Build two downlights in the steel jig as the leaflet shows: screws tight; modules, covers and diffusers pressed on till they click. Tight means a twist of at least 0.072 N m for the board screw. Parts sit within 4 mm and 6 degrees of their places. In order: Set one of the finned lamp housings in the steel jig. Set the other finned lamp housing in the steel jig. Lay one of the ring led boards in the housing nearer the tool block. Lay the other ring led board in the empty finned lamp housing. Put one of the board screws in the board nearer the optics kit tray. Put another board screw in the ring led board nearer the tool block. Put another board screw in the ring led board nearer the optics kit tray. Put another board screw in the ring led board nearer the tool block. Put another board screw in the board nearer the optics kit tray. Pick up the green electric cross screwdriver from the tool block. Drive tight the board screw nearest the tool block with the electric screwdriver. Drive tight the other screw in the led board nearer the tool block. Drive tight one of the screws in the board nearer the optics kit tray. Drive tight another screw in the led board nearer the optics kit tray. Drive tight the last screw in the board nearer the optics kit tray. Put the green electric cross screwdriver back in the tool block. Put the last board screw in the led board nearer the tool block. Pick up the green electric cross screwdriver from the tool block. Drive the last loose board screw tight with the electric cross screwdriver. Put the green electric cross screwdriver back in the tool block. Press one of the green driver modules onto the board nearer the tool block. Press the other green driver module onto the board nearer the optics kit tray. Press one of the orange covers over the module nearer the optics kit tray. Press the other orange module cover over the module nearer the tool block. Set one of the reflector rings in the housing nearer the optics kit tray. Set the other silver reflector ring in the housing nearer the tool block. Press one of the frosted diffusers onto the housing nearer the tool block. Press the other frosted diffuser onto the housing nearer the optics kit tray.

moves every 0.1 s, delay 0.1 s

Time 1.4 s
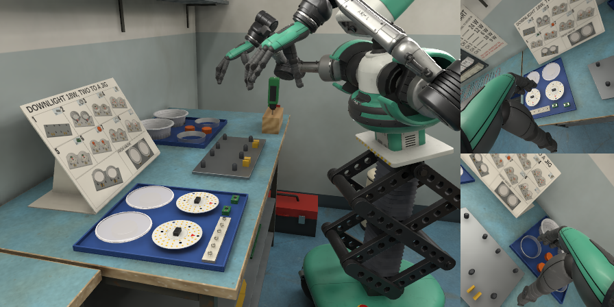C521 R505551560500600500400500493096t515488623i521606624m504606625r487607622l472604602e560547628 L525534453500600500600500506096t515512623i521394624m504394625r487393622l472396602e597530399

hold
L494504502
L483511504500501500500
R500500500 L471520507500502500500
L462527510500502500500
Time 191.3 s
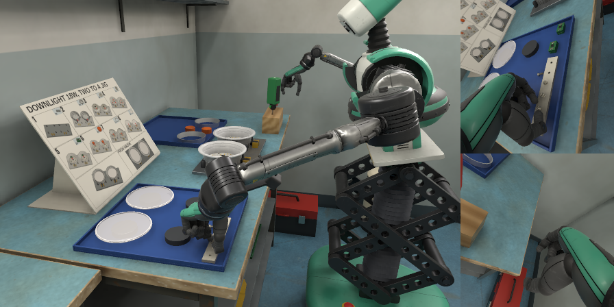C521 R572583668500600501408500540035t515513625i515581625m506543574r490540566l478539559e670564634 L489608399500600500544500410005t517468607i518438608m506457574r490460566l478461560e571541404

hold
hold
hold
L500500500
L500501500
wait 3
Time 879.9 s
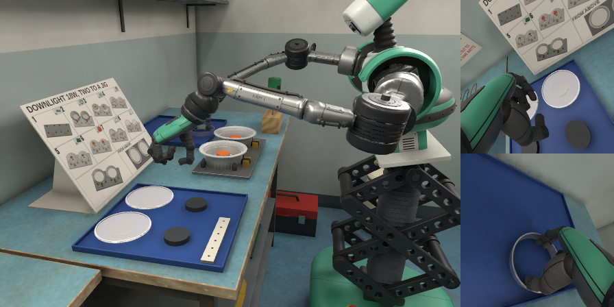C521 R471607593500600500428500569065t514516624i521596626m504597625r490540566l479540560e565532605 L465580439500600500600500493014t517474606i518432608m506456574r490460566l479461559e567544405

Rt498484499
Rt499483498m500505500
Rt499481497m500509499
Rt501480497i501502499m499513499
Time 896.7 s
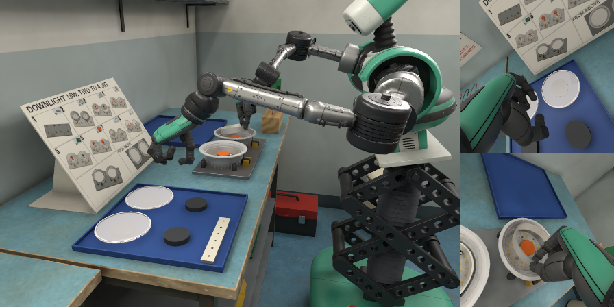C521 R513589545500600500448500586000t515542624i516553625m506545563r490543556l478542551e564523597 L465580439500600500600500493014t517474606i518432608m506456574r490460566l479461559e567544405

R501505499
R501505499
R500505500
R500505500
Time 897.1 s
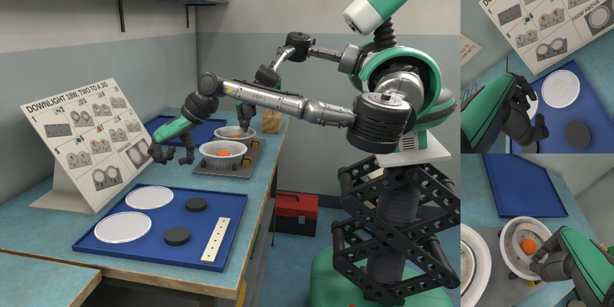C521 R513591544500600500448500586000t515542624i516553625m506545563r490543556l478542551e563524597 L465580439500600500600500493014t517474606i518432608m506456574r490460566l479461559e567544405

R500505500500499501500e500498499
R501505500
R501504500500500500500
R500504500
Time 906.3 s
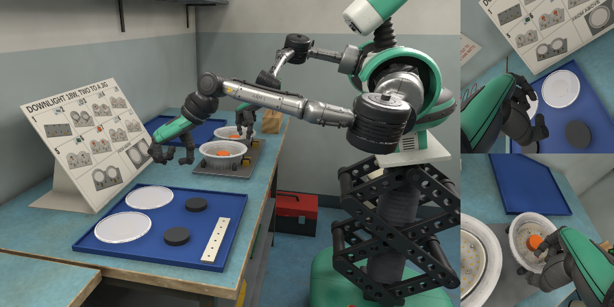C521 R513594541500600500448500585018t515523624i515570626m506544575r490540566l479539559e562526594 L465580439500600500600500493014t517474606i518432608m506456574r490460566l479461559e567544405

Lt500543513i501458506m498455540r496476541l499494529
Lt497554498i504454499m498423531r494436546l494462545
Lt497542488i504466492m499423511r496412523l491421524
Lt497524485i503479491r499431499l491421497
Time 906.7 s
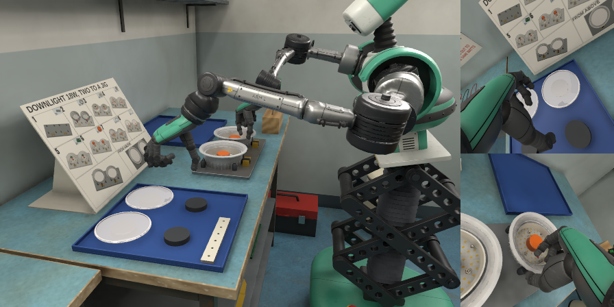C521 R513594541500600500448500585018t515523624i515570626m506544575r490540566l479539559e562526594 L465580439500600500600500493070t517502622i517399616m505435608r489452595l478461577e567544405

Lt500508492r503466489l494449479
Lr502490494l500484487
R500497502 L500500501t501497503i500501502m500503503r501501502l502501501
R499489507500499500500 L495503503500497500500t500496504i500504504m500505504r500504504l502503504
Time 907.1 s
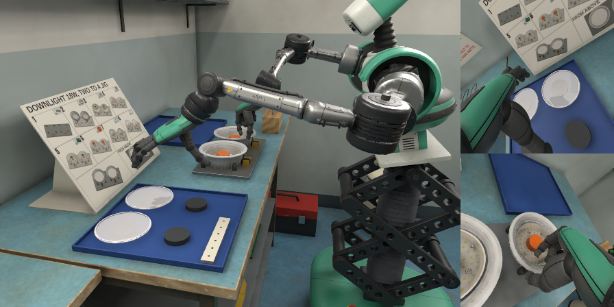C521 R513594541500600500448500585018t515523624i515570626m506544575r490540566l479539559e562526594 L465580439500600500600500493096t515536607i521371607m504370609r487371606l469377586e567544405

R498481515500497500500 L490507506500493500500t500496504i500504504m500505504l501504504
R496481531500494500500 L485510510500489500500t500495504i500504504m500505504r500504504
R494487547500491500500 L481513513499486500500i500504504
R493492556500490500500e526492548 L478515515499484501500t500498501i501500500m500499500
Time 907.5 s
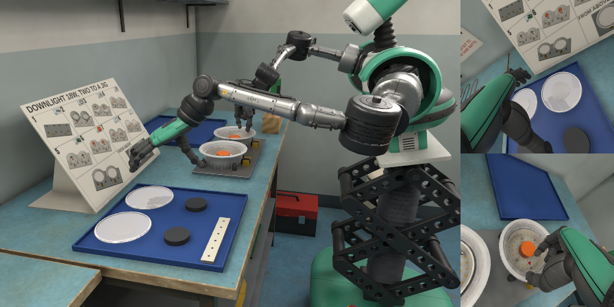C521 R512589545500600500445500584018t515523624i515570626m506544575r490540566l479539559e565523600 L462582441500600501600500499096t515532611i521375611m504375612r487375609l471381590e563546408

R494494558500489500500e529493545 L477516515499484501500t500496502i500503501m500502500
R496494557500489500500e532498544 L478515513500485501500t500501500i500501501m500501501l500499500
R498495558501489500500e536501543 L480515512500486500500t500498501i500503502m500502501
R500495558501489500500e538502539 L484515510499488500500t500492504i500506503m500503501
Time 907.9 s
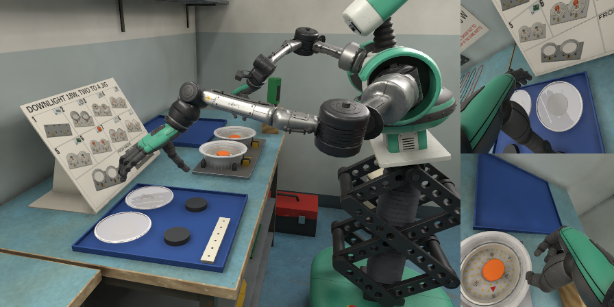C521 R509586568500600500433500575018t515523624i515570626m506544575r490540566l479539559e577521620 L453589447500600500598500521096t515528613i521377613m504377614r487377612l471381590e553550417

R502495558500490501500e541504536 L489513508499492501500t499500500i500501500m500499500
R504497558500490500500e542508533 L495509504500496501500t500499501i500501501m500501501
R505497558500489500500e543509529 Lt500496502i500503502m500502501
R506497558501489500500 Lt500503498i500498499m500499500
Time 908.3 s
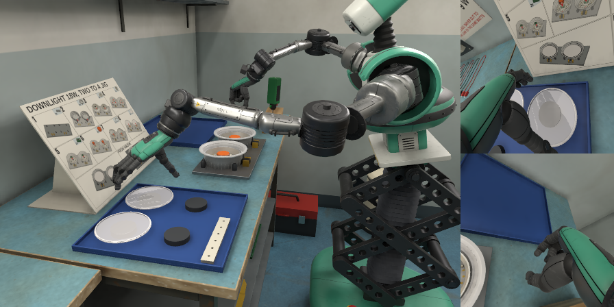C521 R509584595500600500421500562018t515523624i515570626m506544575r490540566l479539559e593523636 L446595451500600500593500536096t515526615i521380615m504378615r487377612l471381590e548552424

R506497557501490500500
R507498556500490500500 Lm500498499
R507498553500490500500
R506498544500492501500
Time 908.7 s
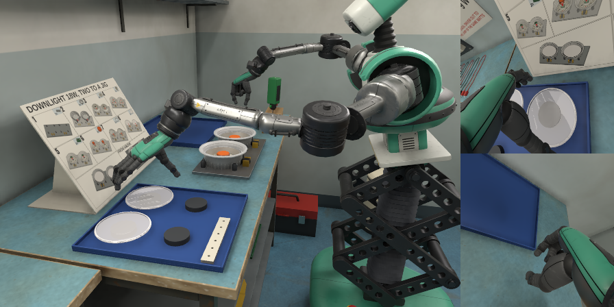C521 R511583616500600500414500551018t515523624i515570626m506544575r490540566l479539559e610528644 L446595451500600500593500536096t515527614i521379614m504378615r487377612l471381590e548553424

R505498532500494501500
R503499517
R501499506501499500500
R500500500e499496500
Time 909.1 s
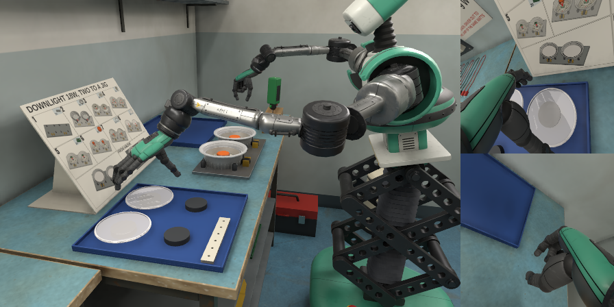C521 R513582633499600500409500541018t515523624i515570626m506544575r490540566l479539559e618531647 L447595451500600500593500536096t514528613i521378614m504378615r487377612l471381590e548553424

hold
hold
hold
hold
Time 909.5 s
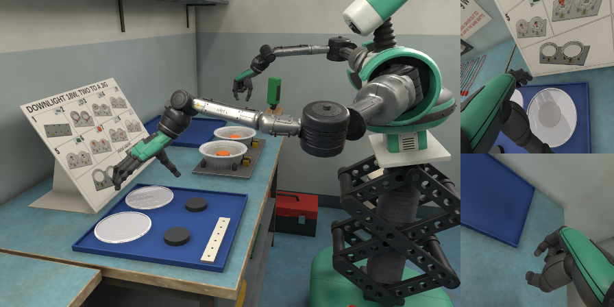C521 R513583633500600500409499541018t515523624i515570626m506544575r490540566l479539559e618530647 L446595451500600500593500536096t514528613i521378614m504378615r487377612l471381590e548553423

hold
L500509500
L500518499
L500522499
L499520499
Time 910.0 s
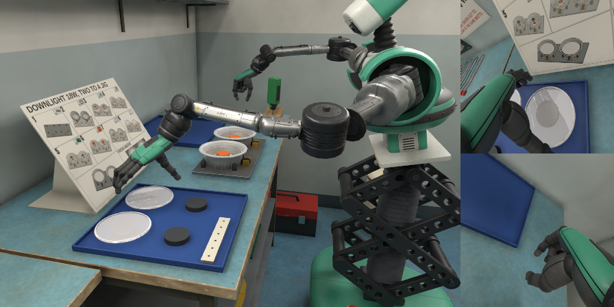C521 R513583633500600500409499541018t515523624i515570626m506544575r490540566l479539559e618530647 L446599450500600500593500536096t514528613i521378614m504378615r487377612l471381590e548554424

L500517500
L501512500
L501506500
hold
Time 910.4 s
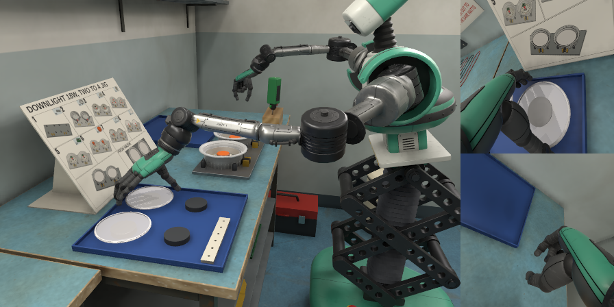C521 R513583633500600500409499541018t515523624i515570626m506544575r490540566l479539559e618530647 L446606450500600500593500536096t514528613i521378614m504378615r487377612l471381590e548556424

L500500500
hold
Lt501497502i500502502m500502502r500505503l501502502
Lt501495503i500504503m500504503r500507504l501504504
Li500504503m500505503r500506504
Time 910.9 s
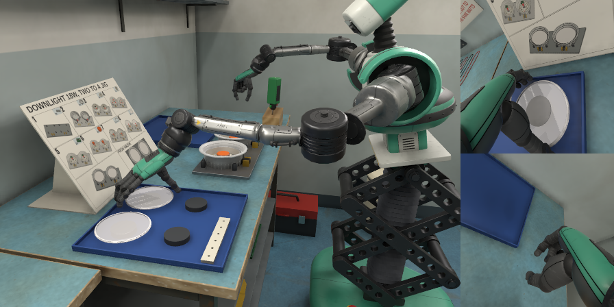C521 R513583633500600500409499541018t515523624i515570626m506544575r490540566l479539559e618530647 L446607450500600500593500536096t515527614i521379614m504379616r487379613l471382591e548557424

Lt500497502i500505503m500505503r500505503l500504504
Li500504503m500504503r500504503l500505504
Lt500499501i500504503m500504503r500505503l500505504
Lt500498501i500504503m500504503r500505503l500505504
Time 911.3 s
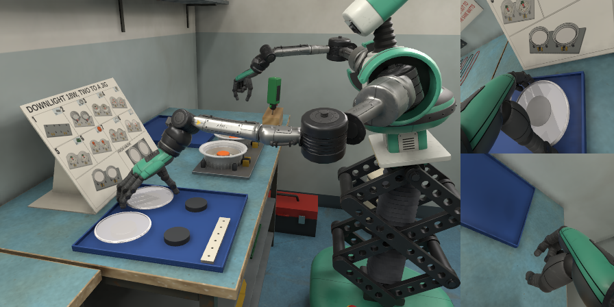C521 R513583633500600500409499541018t515523624i515570626m506544575r490540566l479539559e618530647 L446607450500600500593500536096t515523617i521385618m504384620r487386617l472388596e548557424

Lt500497502i500505503m500505503r500505503l500505504
Lt500496502i500505503m500505503r500505503
Lt500499501i500501500m500505503r500505502l500506504
Lt500500499i500502501m500501500
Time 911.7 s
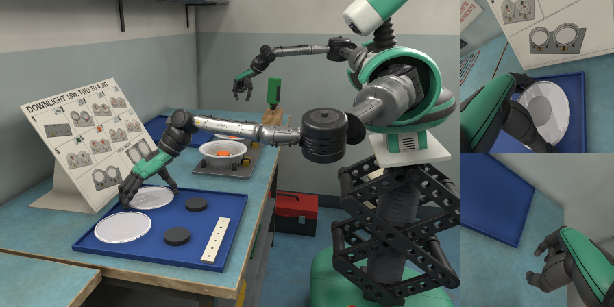C521 R513583633500600500409499541018t515523624i515570626m506544575r490540566l479539559e618530647 L446606450500600500593500536096t515521618i521388621m504389623r487392621l472393601e548557424

Lt500496501i500504501
Lt499491503i500506502m500501499
Lt499488504i500507502m500502500r500502501
Lt499490503
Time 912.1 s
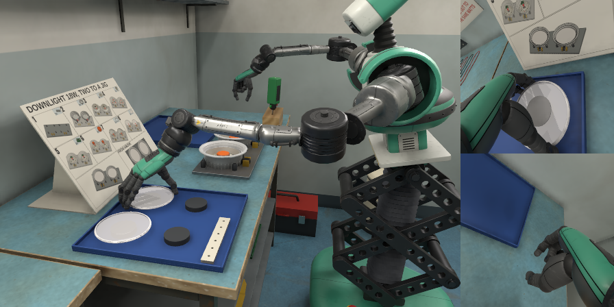C521 R513583633500600500409499541018t515523624i515570626m506544575r490540566l479539559e618530647 L446607450500600500593500536096t516520619i521388621m504389623r487393621l472397603e548557424

Lt499492502i499508503m500504501r501502501
Lt498494501m500505501r501504501
hold
hold
L500499500
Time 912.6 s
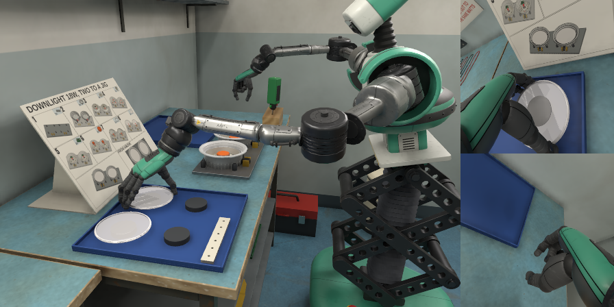C521 R513583633500600500409499541018t515523624i515570626m506544575r490540566l479539559e618530647 L446606450500600500593500536096t516518619i521388621m504389623r487392621l472397603e548557424

L500497500
L500494500
L500492500
L500494500t497494501i500509503m501505501r501503501
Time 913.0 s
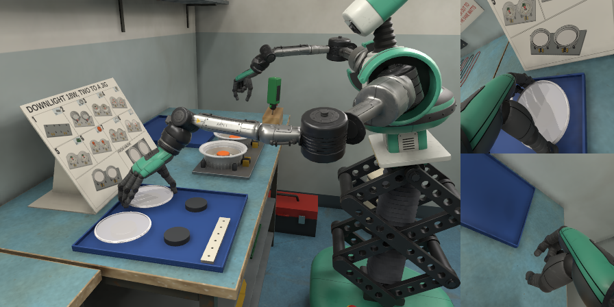C521 R513583633500600500409499541018t515523624i515570626m506544575r490540566l479539559e618530647 L446605450500600500593500536096t516518619i521388621m504389623r487392621l472397603e548556424

hold
hold
hold
L502490504499501500500
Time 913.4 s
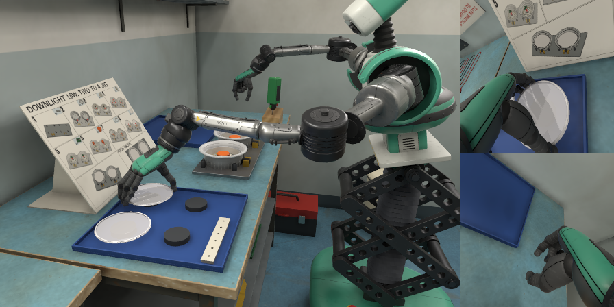C521 R513583633500600500409499541018t515523624i515570626m506544575r490540566l479539559e618530647 L446604450500600500593500536096t515519619i522388621m504389623r488392621l472397603e548556424

L505482509499503500500
L512478522498507501500e502491495
L519480535496511501500
L524481544495513501500
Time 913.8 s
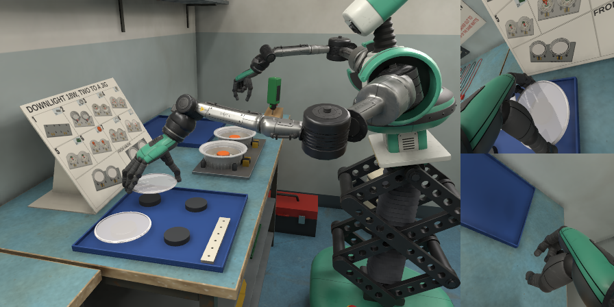C521 R513582633500600500409499541018t515523624i515570626m506544575r490540566l479539559e618530647 L449597457499600498596502529096t515519619i522388621m504389623r488392621l472397603e549554423

L525482546495514501500
L526482547495515501500
L526484548495515500500
L526486548495515500500e493496508
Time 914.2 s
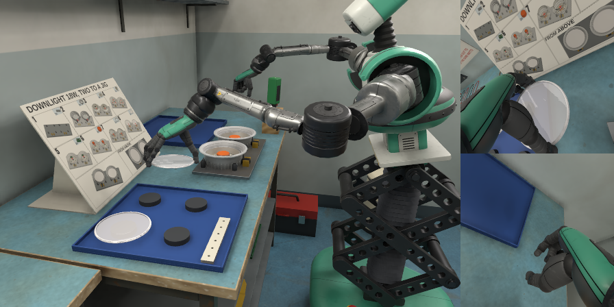C521 R513583633500600500409499541018t515523624i515570626m506544575r490540566l479539559e618530647 L459591473496600491599505512096t515519619i522388621m504389623r488392621l472397603e549553423

L527488548495515501500t499494502i499508503m500504501e491496510
L527491549495515501500e490499513
L527495549495515501500e489502517
L527497550496515501500e489501519
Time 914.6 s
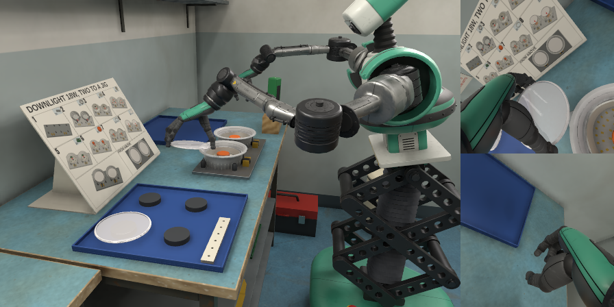C521 R513583633500600500409499541018t515523624i515570626m506544575r490540566l479539559e618530647 L471586496491598484599507487096t515519619i522388621m504389623r488392621l472397603e545552427

L528499550496514500500
L528499549495514500500
L528499549495515501500
L527499549495515501500
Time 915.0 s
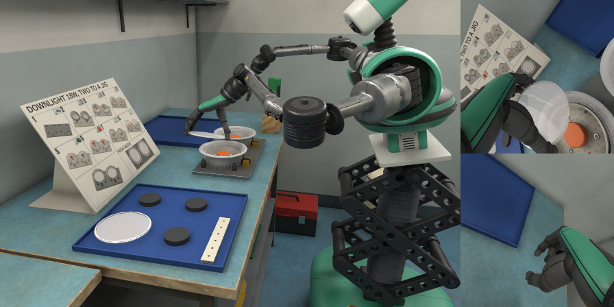C521 R513583633500600500409499541018t515523624i515570626m506544575r490540566l479539559e618530647 L482585516486597479594506466096t515519619i522388621m504389623r488392621l472397603e540553436

L527498549495515501500t500494502r500504501e488498531
L528498549496515501500e489496533
L528498549496515501500e490497535
L527498547496514501500e492498536
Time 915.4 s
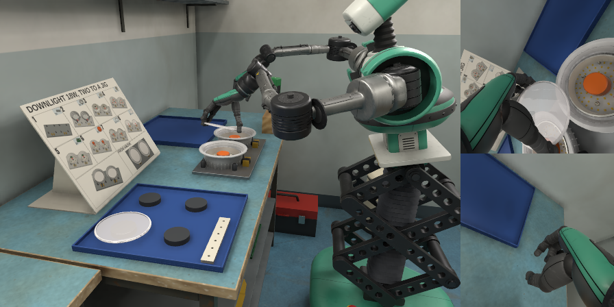C521 R513583633500600500409499541018t515523624i515570626m506544575r490540566l479539559e618530647 L494585537480595476584505446096t516519619i522389621m504389623r487393621l472397603e535553449

L525499544496513501500e494498535
L520500536497510501500e497498529
L515504526497508501500
L508502513
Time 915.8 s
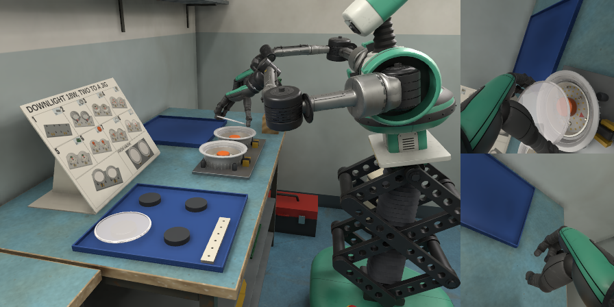C521 R513583633500600500409499541018t515523624i515570626m506544575r490540566l479539559e618530647 L503585554474593474574502432096t516519619i521389621m504389623r487393621l472397603e532552464

L503501504500502500500
hold
Lt498495501r501503501
L500500500
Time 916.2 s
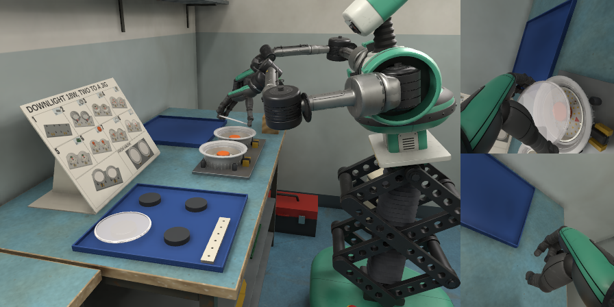C521 R513583633500600500409499541018t515523624i515570626m506544575r490540566l479539559e618530647 L504585556473593474572502430096t516519619i521389621m504389623r487393621l472397603e532552466

L500505500501500499500
L500511499501500498500
L500513498
L500512499501500499500
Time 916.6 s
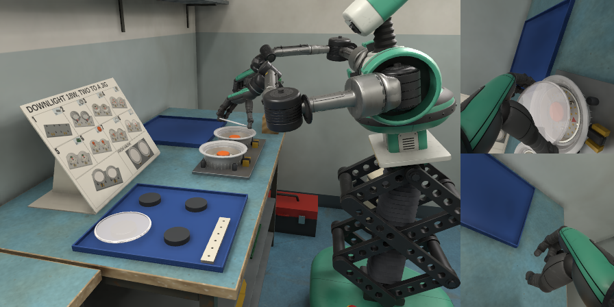C521 R513583633500600500409499541018t515523624i515570626m506544575r490540566l479539559e618530647 L504588556474593475572501430096t516520619i521389621m504390623r488393621l472397603e533553466

L500510500
L500508500
L500504500
hold
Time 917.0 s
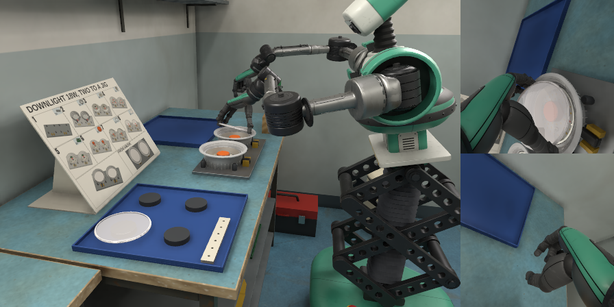C521 R513583633500600500409499541018t515523624i515570626m506544575r490540566l479539559e618530647 L504592556475594476572501430096t516520619i521389621m504390623r488393621l472397603e533555465

L501500500
hold
hold
L500501500
L500503500
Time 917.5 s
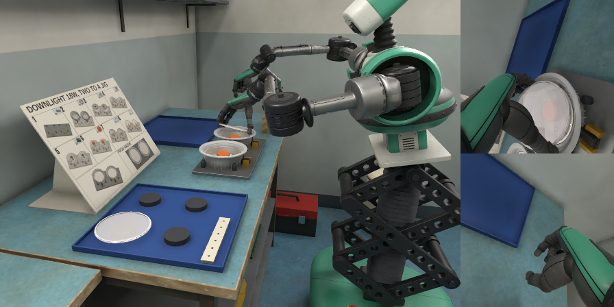C521 R513583633500600500409499541018t515523624i515570626m506544575r490540566l479539559e618530647 L504593556475594476572501430096t516520619i521389621m504390623r488393621l472397603e533556465

L500504500
L500504500
L500500500
L500499499t497494502
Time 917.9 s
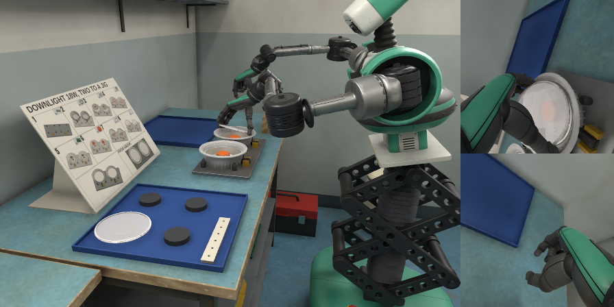C521 R513582633499600500409499541018t515523624i515570626m506544575r490540566l479539559e618530647 L504594556475594477572502430096t516520619i521389621m504390623r488393621l472397603e533556465

hold
hold
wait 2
Lt499495501i499507502r500503501
Lt500498500i500503501m500501500r500501500
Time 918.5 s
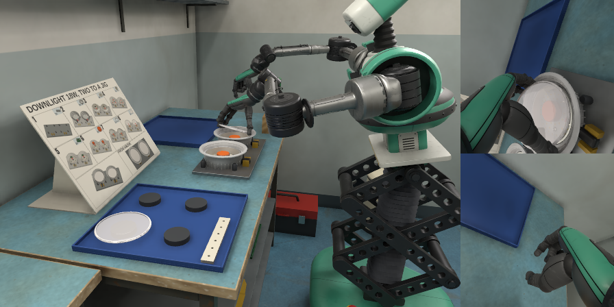C521 R513583633500600500409499541018t515523624i515570626m506544575r490540566l479539559e618530647 L504593556475594476572501430096t515520619i521389621m504390623r488393621l472397603e533556465

Lt500501500i500499500m500499500r500499500
Lt500501499i500499499m500499499r500499499l500499499
Lt500502499i500498499m500498499r500498499l500498499
Lt500502498i500498498m500497498r500497498l500497498
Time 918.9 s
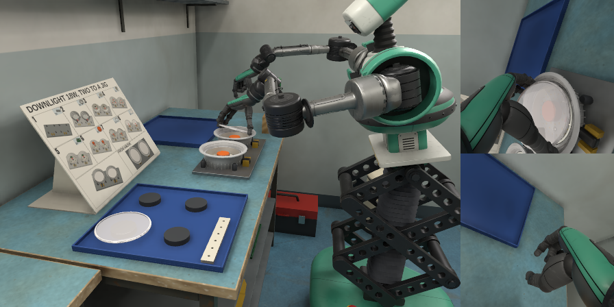C521 R513583633500600500409499541018t515523624i515570626m506544575r490540566l479539559e618530647 L504593556475594476572501430096t515521619i521387621m504388623r487392621l472397603e533556465

Lt499503498i500495497m500495497r500495497l500494496
Lt499506496i500493495m500492494r500489492l500489492
L500499500t498505497m500493495r500491494
Lt500503498r500492495l500492494
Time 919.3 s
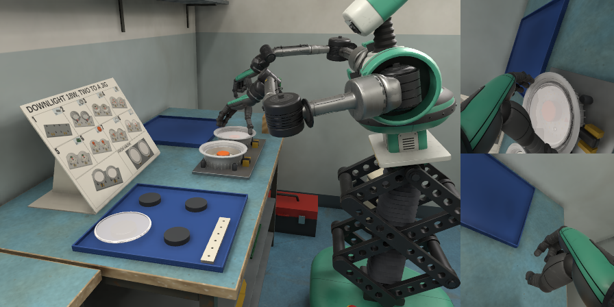C521 R513583633500600500409499541018t515523624i515570626m506544575r490540566l479539559e618530647 L504593556475594476572501430096t514524617i522384618m504385620r487388619l472395602e533556465

Lt501500499l500495495
Ll500496496
hold
L501499500l499497497
L501498500
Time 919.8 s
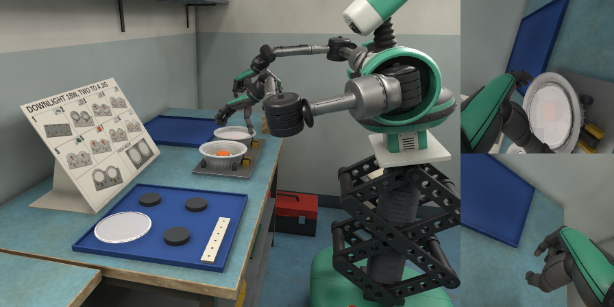C521 R513583633500600500409499541018t515523624i515570626m506544575r490540566l479539559e618530647 L504593556475594476572501430096t514527614i522379615m504379616r487378612l472384594e533556465

hold
hold
hold
L499498499505499495500t502497502i499505503m500505503r500505503l500504504
L497496498509499490500t502490506i499510507m500510507r500511507l500509507
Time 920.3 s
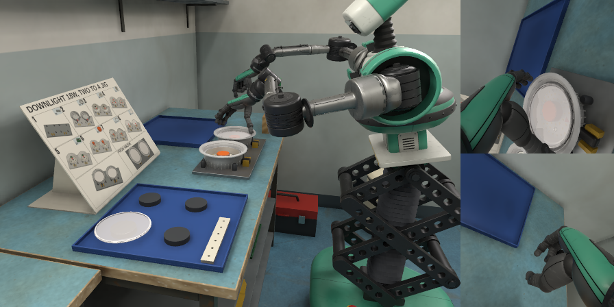C521 R513583633500600500409499541018t515523624i515570626m506544575r490540566l479539559e618530647 L504593556475594476572501430096t514527614i522379615m504379616r487378612l472384594e533556465

L496496496512499487500t501489507i500512508m500512508r500512508l500511508
L497497496513500487500t500491506i500512507m500512507r500512506l500510507
L498499497511500488500t500495503i500514504m500513503r500512503l500509506
L498500498509499491500t500496502i500513503m500513501r500512501l500508504
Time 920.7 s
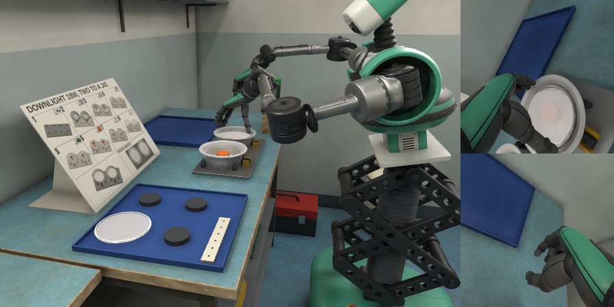C521 R513583633500600500409499541018t515523624i515570626m506544575r490540566l479539559e618530647 L503592556489599489572500431096t515518620i521389622m504389623r487389619l472394601e534559459

L499502499505499495500t500492503i500509501m500512500r500511501l500506503
L500503500502500498500t500488502i500506500m500505500r500506500
L501504500i500505500m500505500r500505500
L500504500r500503500
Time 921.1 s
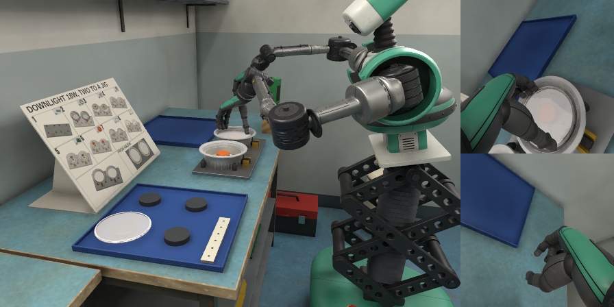C521 R513583633500600500409499541018t515523624i515570626m506544575r490540566l479539559e618530647 L503592556500600499573500431089t515509624i521404625m504405625r487404622l472403606e535561456

L500504500t500495500l500501501
L500503500i500502500l500502501
L501502499t500491501i500504500m500502500
Lt500499500i500499500m500500501
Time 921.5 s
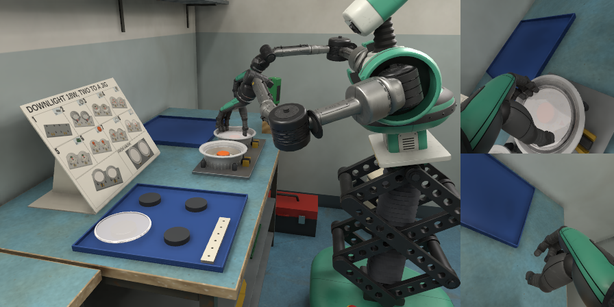C521 R513583633500600500409499541018t515523624i515570626m506544575r490540566l479539559e618530647 L503594556500600500573499431077t515500624i521408625m504408625r487407622l472405607e536562456

L500500500i500499500
Li500498500m500499500
hold
L500502500
L501505500
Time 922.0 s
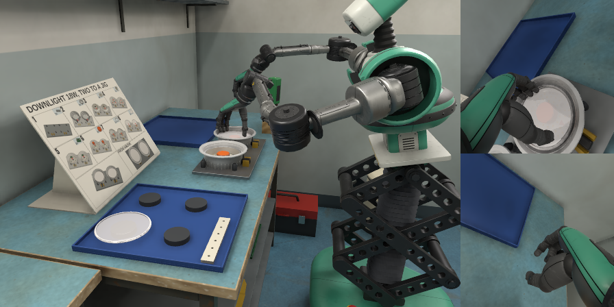C521 R513583633500600500409499541018t515523624i515570626m506544575r490540566l479539559e618530647 L503594556500600499573499431076t515499624i521408625m504408625r487407622l472406607e536562456

L501507499
L500509499
L500510499
L500511499
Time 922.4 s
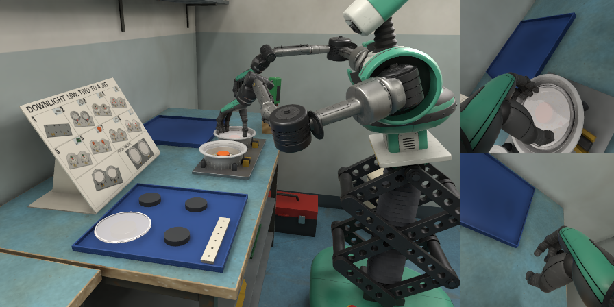C521 R513582633499600500409499541018t515523624i515570626m506544575r490540566l479539559e618530647 L503595556499600500573501431076t515499624i521408625m504407625r487407622l472406607e536563456

L500512499t499499500i500499500
Lm499500502
hold
Lt499498500
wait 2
L500513498t500497501
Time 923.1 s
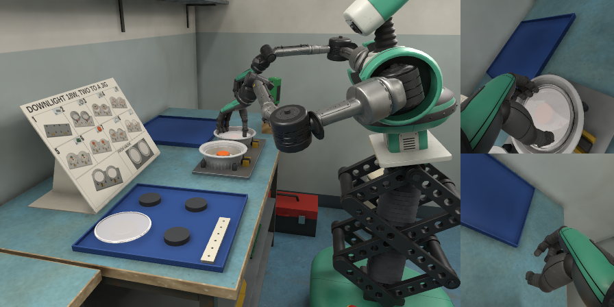C521 R514582633499600500409499541018t515523624i515570626m506544575r490540566l479539559e618530647 L503595556499600500572501431077t515500624i521408625m504408625r487407622l472406607e536563456

L500514498
Lm500499502
Lt500496501m500499502
L500515498
hold
Lt500498500m500499501
Lt500495500i500503500m500501500
